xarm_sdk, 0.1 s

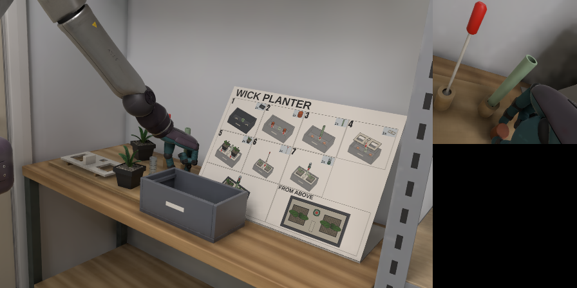R 665 -110 35, 12 2 -99, 76 -64 8, 8, tips 15 29 124, 16 61 126, 7 44 73, -10 40 64, -21 39 58. Base. Camera -313 -588 410, 90 35 -26, 38 -92 7
arm.set_servo_cartesian([665.4, -109.6, 35.0, 175.2, -5.2, 50.5])
arm.set_gripper_position(75)
arm.move_thumb(15.3, 28.7, 124.3)
arm.move_index(15.9, 60.6, 125.5)
arm.move_middle(6.7, 43.7, 72.6)
arm.move_ring(-9.6, 40.3, 64.1)
arm.move_little(-21.3, 39.3, 58.2)
base.move(0.0, 0.0, 0.0)

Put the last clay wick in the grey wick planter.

arm.set_servo_cartesian([664.7, -110.1, 47.2, 175.1, -5.2, 50.5])
arm.set_gripper_position(0)
arm.move_thumb(16.2, 42.9, 119.7)
arm.move_index(17.5, 46.3, 120.7)
arm.move_middle(6.6, 43.7, 69.8)
arm.move_ring(-9.6, 40.2, 61.3)
arm.move_little(-20.2, 39.3, 55.8)
base.move(-0.1, -0.1, 0.0)
